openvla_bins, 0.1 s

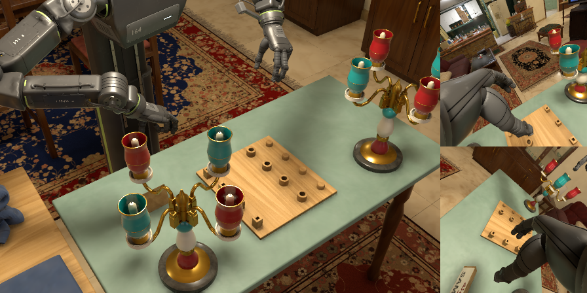R -168 -35 1296, 1 74 67, 91 -29 31, 69, tips 12 -2 105, 20 79 106, 5 80 105, -8 33 56, -18 33 50. L 119 -191 1233, -24 87 44, -52 -50 69, 69, tips 13 2 104, 20 -80 105, 5 -80 105, -8 -34 55, -18 -32 50. Base. Camera 1090, -1 -74 -67

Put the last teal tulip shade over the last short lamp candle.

128 128 128 128 128 128 219 128 128 128 128 128 128 128 128 128 128 128 128 128 128 128 137 119 141 134 139 127 219 128 128 128 128 128 128 128 128 128 128 128 128 128 128 128 128 128 128
